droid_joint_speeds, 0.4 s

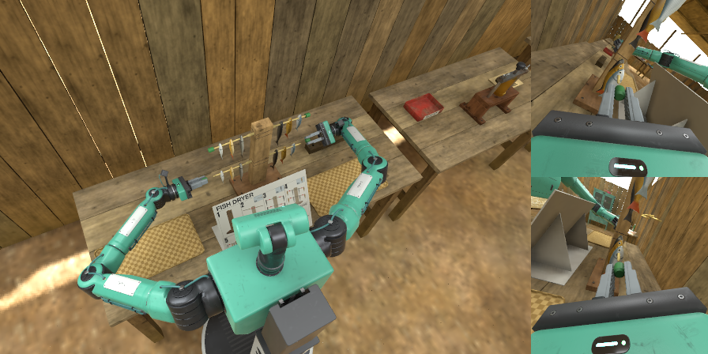R joints 71 65 -93 49 1 106 -142, 578 -515 195, 0 100 0, 87 0 50, 16. L joints 55 41 -71 97 -24 38 -68, 576 10 195, 0 -100 -1, -91 -1 42, 17. Torso joints 590. Base. Camera -215 240 1481, 45 -31 -84, -46 -88 8

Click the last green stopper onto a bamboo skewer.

[-0.01, 0.03, 0.01, 0.13, -0.01, -0.09, -0.01, 1.00, -0.02, -0.07, 0.00, -0.03, -0.01, -0.03, -0.01, 1.00, 0.000, 0.000, 0.000, 0.000]
